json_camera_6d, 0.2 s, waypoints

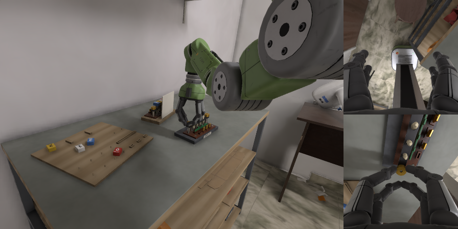R 63 29 695, -10 96 28, 91 20 -36, 16, tips 18 -14 146, 18 17 147, -18 7 143, -18 -5 143. L -263 116 118, -5 93 37, 16 -36 92, 126, tips 18 74 147, 18 -74 147, -18 -74 147, -18 74 147. Base. Camera 357, 6 -93 -37
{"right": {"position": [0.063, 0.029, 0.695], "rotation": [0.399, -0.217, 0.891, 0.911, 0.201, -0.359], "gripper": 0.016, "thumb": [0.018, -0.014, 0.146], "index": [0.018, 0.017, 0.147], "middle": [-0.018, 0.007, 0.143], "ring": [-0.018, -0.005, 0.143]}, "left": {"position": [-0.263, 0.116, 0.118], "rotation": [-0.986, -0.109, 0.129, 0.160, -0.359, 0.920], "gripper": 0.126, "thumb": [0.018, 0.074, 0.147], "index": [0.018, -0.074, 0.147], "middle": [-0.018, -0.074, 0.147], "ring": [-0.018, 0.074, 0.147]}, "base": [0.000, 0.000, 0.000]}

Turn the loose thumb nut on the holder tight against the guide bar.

{"right": {"position": [0.061, 0.030, 0.692], "rotation": [0.400, -0.212, 0.892, 0.911, 0.202, -0.360], "gripper": 0.017, "thumb": [0.018, -0.015, 0.146], "index": [0.018, 0.018, 0.147], "middle": [-0.018, 0.008, 0.143], "ring": [-0.018, -0.006, 0.143]}, "left": {"position": [-0.263, 0.117, 0.117], "rotation": [-0.986, -0.110, 0.129, 0.160, -0.360, 0.919], "gripper": 0.126, "thumb": [0.018, 0.074, 0.147], "index": [0.018, -0.074, 0.147], "middle": [-0.018, -0.074, 0.147], "ring": [-0.018, 0.074, 0.147]}, "base": [0.000, 0.000, 0.000]}
